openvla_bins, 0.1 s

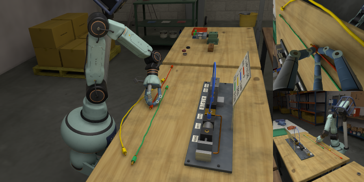R 79 65 1368, -4 97 -26, 35 26 90, 9, tips 0 -17 147, 10 1 145, -10 2 145. Base. Camera 706, -8 -89 -46

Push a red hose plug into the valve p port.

128 128 128 128 128 128 0 128 128 128 128 128 128 130 129 127 128 128 128
